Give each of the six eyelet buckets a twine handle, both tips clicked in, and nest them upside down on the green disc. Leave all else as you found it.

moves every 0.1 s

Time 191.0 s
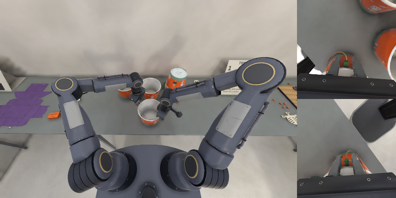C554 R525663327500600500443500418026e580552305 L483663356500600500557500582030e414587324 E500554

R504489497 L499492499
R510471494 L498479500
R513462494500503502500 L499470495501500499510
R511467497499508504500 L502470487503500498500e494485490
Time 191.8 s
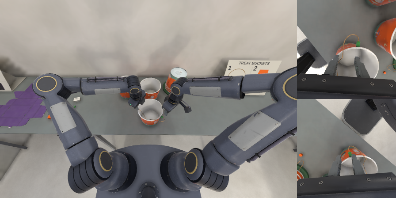C554 R531645327488599496425488435026e587544288 L487651340507599511556487582040e409577317 E500554

R503488508497517508500 L513503451507500494500e497487490
R503488509496517508500 L513503451507500494500e502487493
R502490507497514506500 L510502462506500495500e504490496
L505500479
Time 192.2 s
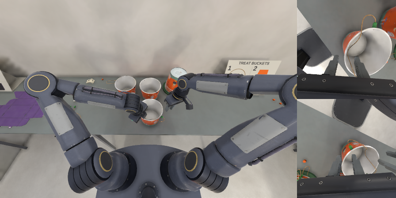C554 R532641331478597496414478453026e590544284 L491652323514597520555475580040e409572314 E500554

R500499500500502501500
L500500500
hold
R501497500499503502500 L501506500
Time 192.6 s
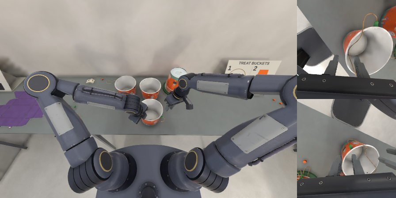C554 R532641331477597496414477454026e590544283 L492652322514597520555476580040e409572314 E500554

R502492504498510505500 L503518502
R503488508497516507500 L505528504
R503487510496518508500 L505530505e510521518
R502488510496517508500 L503522504501500500460e507518513
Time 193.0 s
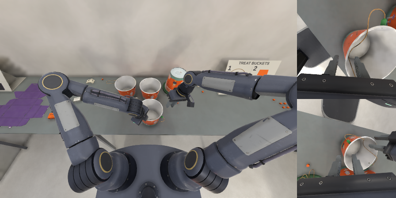C554 R533637335467594497409467474026e591543280 L493663324514597520555476580040e412577319 E500554

R502487509496517508500 L501512501
R502487509494517508500
R502487508492516508500
R501490506493512506500
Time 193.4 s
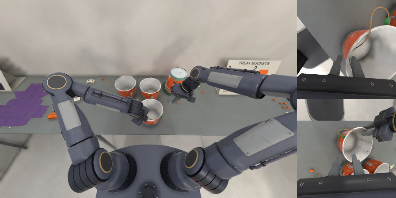C554 R534632339456590498410456499026e592543278 L494665325514597521555475580017e413580321 E500554

R500495502496506503500 L500499500
hold
hold
R500499499
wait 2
R500495502496506504500 L500478500500499499500
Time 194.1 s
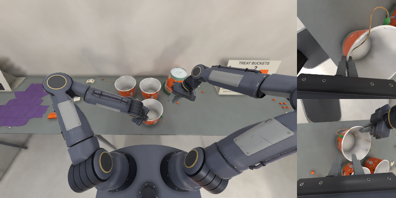C554 R534631339454589497411454503026e593543278 L494665325514597520555475580004e413580321 E500554

R501490506492512507500 L500457501499497498500
R502486508490515508500 L501451503499492494500e484476476
R501487508490514508500 L502460505498487491500e482487479
R500487509490514508500 L502464507498484489500e482491480
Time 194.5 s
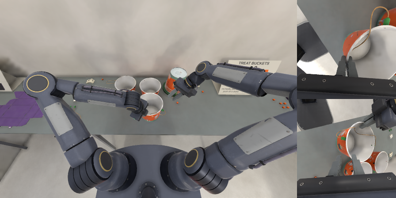C554 R534626342445583495419447525026e594544279 L494648326519596520544473586004e408571313 E500554

R500487509489515508500 L503464508498484488500e483491480
R501486509490515508500 L503467508498485488500e483493482
R501487509490515508500 L503471508498485487500
R501487509490515508500 L503480507497488485500
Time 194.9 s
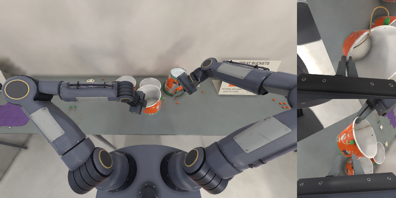C554 R535621347435576496433444549026e595545280 L495635330530593523519471594004e401568305 E500554

R500487509489514508500 L503490504496492482500
R500486509489513508500 L503495503496493481500
R500486509487512508500 L504495504496493481500
R501487508486511508500 L504494504496493481500e478527493
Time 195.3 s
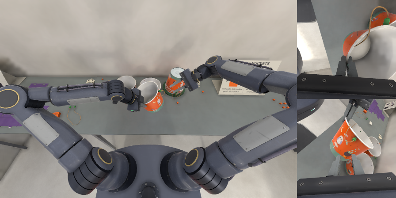C554 R535616351426567498450448569026e596547281 L497631332550583522501474597004e392575300 E500554

R501487508485510508500 L504495505496494481500e478530493
R501487508486510508500 L503495505497494481500e481529492
R501486508485510509500 L504495505497494481500e482529492
R501486508485509508500 L503494504497495481500e483533492
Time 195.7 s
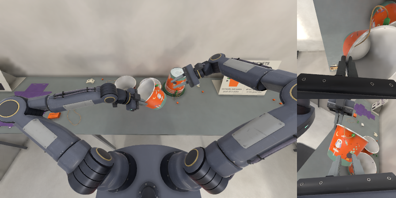C554 R536610354418557496467460586026e598549285 L498629334569568524486481597004e384587297 E500554

R501487508485509508500 L503494504498497481500e484540493
R500486508485509508500 L503493505499499480500
R500486508485510509500 L503493505500500480500
R501485509485509508500 L503493505500500480500
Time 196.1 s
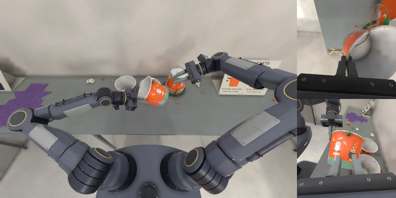C554 R536605358412547495483477596026e599551287 L500627337585547524479488597004e378604294 E500554

R502486509485510508500 L503493505500499479500
R501486509485510508500 L502493505500499479500
R498487508486509508500e504505504 L502493505500500480500
R481489504491505505500e500502504 L502493505500500480500
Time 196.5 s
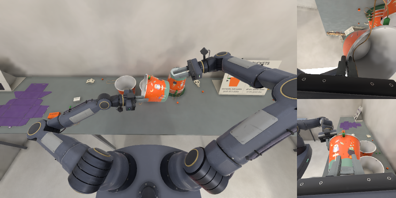C554 R536599362407536499498497600026e600553289 L501624339595520525476495597004e377629290 E500554

R462493498497502502500 L501493505500500482500
R451493494 L500496502501499488500
R450494494 L500498500
R450494495 L500499498500500499500
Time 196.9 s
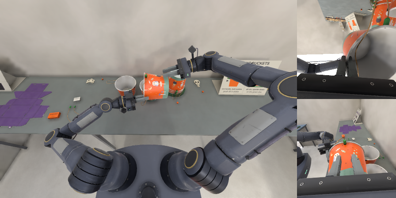C554 R519597362406534499499500600026e596551291 L501622341597503525475499597004e381646287 E500554

R454495495 L500499499
R471496496
R490498497
R500499499
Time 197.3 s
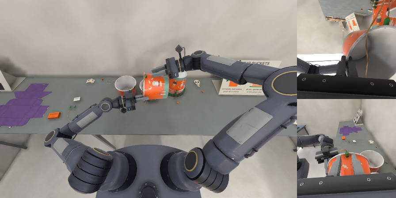C554 R506596360406534499499500600026e592550293 L501622341597503525475500597004e381646287 E500554

hold
hold
hold
hold
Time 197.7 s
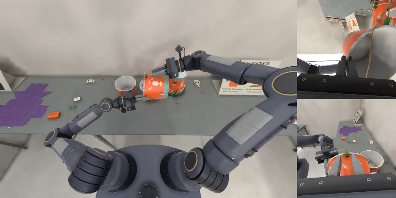C554 R506596360406534500500500600026e592550293 L501622341597503525475500597004e381646287 E500554

hold
hold
hold
hold
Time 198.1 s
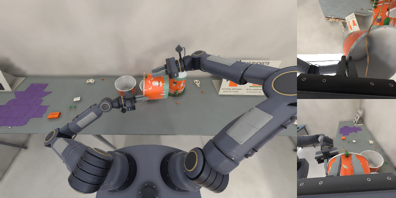C554 R506596360406534500500500600026e592550293 L501622341597503525475500597004e381645287 E500554

R490504499500500501500
R479508499500500502500
R474510498
R479508498
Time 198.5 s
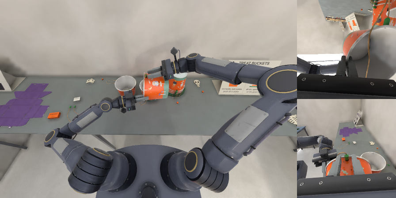C554 R499598360405532499499500600026e591552297 L501622341597503525475500597004e381645287 E500554

R488504498
hold
hold
R501499499500500500474
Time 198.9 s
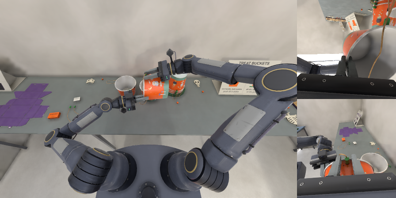C554 R496600360405532499499500600026e590552298 L501622341597503525475499597004e381645287 E500554

hold
hold
hold
hold
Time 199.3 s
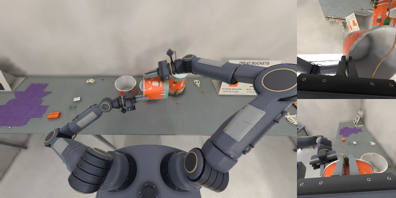C554 R496599360405532499500500600011e590552298 L501622341597503525475499597004e381646287 E500554

hold
hold
hold
hold
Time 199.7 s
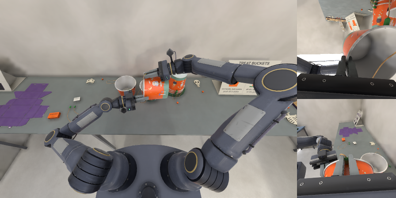C554 R496599360405532500500500600011e590552298 L501622341597503525475499597004e381646287 E500554

hold
hold
hold
L500499499500500500532
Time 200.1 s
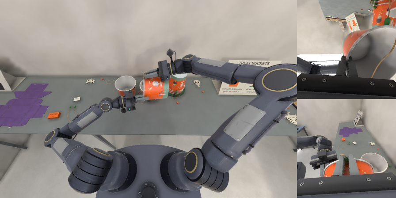C554 R496599360405532500500500600011e590552298 L501622341597503525475499597004e381646287 E500554

hold
hold
hold
hold
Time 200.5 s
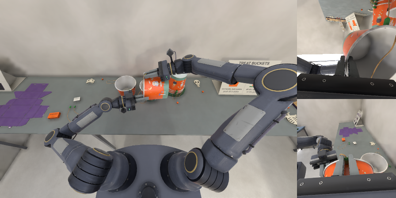C554 R496599360405532499499500600011e590552298 L501622341597503525475499597015e381645287 E500554

hold
hold
hold
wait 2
L493500497
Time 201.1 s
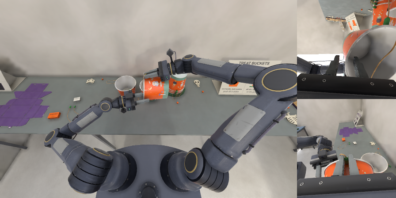C554 R496599360405532499499500600011e590552298 L501622341597503525475499597036e381646287 E500554

L474500493
R505501498500498498500 L460500491500500502500e493516462
R517506496501494492500 L463504494499501508500e490499473
R528510495502489487500 L473508499499502514500
